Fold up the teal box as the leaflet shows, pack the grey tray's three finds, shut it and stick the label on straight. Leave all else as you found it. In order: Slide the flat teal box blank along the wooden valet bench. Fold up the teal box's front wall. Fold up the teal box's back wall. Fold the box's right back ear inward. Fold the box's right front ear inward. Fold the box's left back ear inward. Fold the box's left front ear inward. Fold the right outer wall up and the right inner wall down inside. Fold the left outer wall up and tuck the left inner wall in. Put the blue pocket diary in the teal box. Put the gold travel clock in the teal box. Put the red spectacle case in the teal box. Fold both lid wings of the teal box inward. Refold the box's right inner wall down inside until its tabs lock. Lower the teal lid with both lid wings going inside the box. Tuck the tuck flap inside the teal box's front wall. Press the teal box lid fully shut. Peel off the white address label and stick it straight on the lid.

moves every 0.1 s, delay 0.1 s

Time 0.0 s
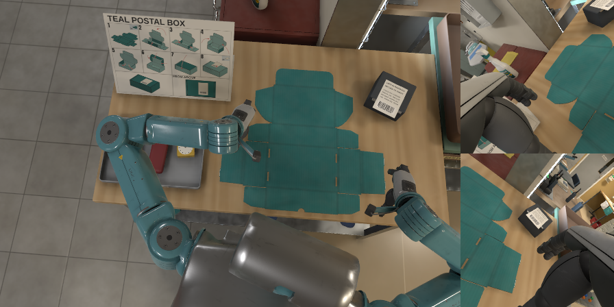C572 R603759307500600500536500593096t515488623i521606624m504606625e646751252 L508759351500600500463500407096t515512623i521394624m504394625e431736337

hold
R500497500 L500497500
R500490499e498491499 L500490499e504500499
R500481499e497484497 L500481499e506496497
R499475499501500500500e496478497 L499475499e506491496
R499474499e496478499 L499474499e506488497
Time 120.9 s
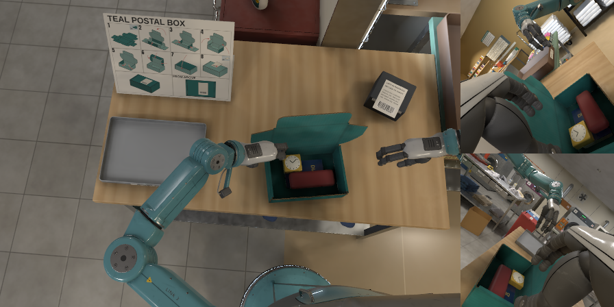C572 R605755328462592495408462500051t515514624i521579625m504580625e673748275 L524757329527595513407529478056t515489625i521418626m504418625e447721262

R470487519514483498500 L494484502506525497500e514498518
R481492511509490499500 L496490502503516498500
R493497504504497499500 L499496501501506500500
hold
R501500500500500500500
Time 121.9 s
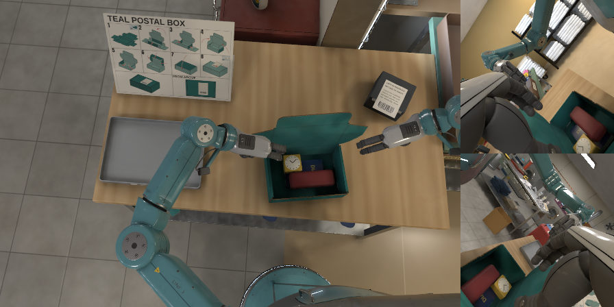C572 R593751335466594504409468472051t515514624i521579625m504580625e660743288 L522751330534594510406533514056t515489625i521418626m504418625e453722269

R489510534505482499500 L505510535505518502500t500499500i500501500m500501500
R493508524504487499500 L502508524504513502500t500490499i499507499m500504500
R497505516504492499500 L500505516504508502500t500497500i500501500m500502500
R498504514504493499500 L500505515503506501500t500499500
R498505517503493499500 L500506517503507501500
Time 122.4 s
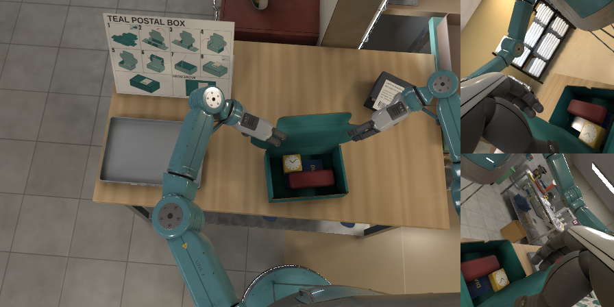C572 R589755349465594503420472447051t515514624i521579625m504580625e641730300 L523755344534594509413528540045t515482624i521423625m504421625e475720286

R497506518502493500500 L500506518503507501500i500499500
R498513511502495500500 L500513511502506501500t500501500
R499527503502497499500 L501527503501503501500
R500536500 L501535499
R499525500499503500500 L500524500499496501500
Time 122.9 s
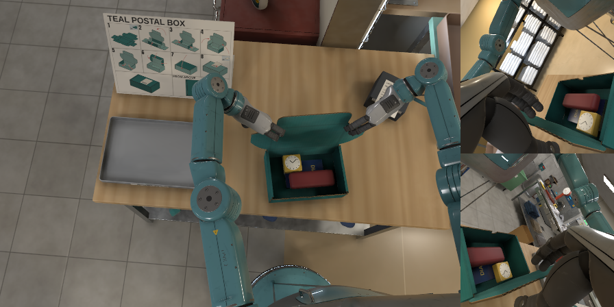C572 R588761355465594503426474438051t515514624i521579625m504580625e629721303 L524761349534593509417526549049t515485624i521421625m504421625e492718292

R499508500497508500500 L499508500497492500500
R501499498496511500500 L500499498497489499500
R501498497496512500500 L501498497496489499500
R500498496495515501500 L501498497495485498500e467507485
R499498495493519501500 L501498496493480498500
